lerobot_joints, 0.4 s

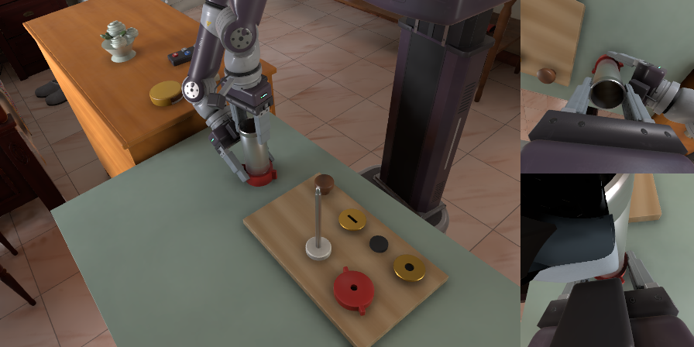R joints -12 99 4 46 -115 -58 38, 486 77 805, -18 75 -64, 97 23 -1, 67. L joints -14 50 22 81 0 26 -148, 484 83 917, 0 0 -100, 30 -96 0, 55. Torso joints 831. Base. Camera 739 698 1452, -27 -65 -71, -87 48 -11
{"right_j1.pos": -12.1, "right_j2.pos": 98.6, "right_j3.pos": 3.8, "right_j4.pos": 46.3, "right_j5.pos": -114.6, "right_j6.pos": -57.5, "right_j7.pos": 38.4, "right_grip.pos": 71, "left_j1.pos": -14.1, "left_j2.pos": 50.5, "left_j3.pos": 22.2, "left_j4.pos": 81.2, "left_j5.pos": -0.2, "left_j6.pos": 26.1, "left_j7.pos": -148.5, "left_grip.pos": 58, "t1.pos": 831.4, "forward.pos": 0.0, "left.pos": 0.0, "turn_left.pos": 0.0}

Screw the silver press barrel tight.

{"right_j1.pos": -12.1, "right_j2.pos": 98.6, "right_j3.pos": 3.7, "right_j4.pos": 46.3, "right_j5.pos": -114.8, "right_j6.pos": -57.7, "right_j7.pos": 38.6, "right_grip.pos": 61, "left_j1.pos": -14.0, "left_j2.pos": 50.6, "left_j3.pos": 22.4, "left_j4.pos": 80.9, "left_j5.pos": -0.1, "left_j6.pos": 25.9, "left_j7.pos": -168.0, "left_grip.pos": 51, "t1.pos": 831.3, "forward.pos": 0.1, "left.pos": -0.2, "turn_left.pos": 0.0}
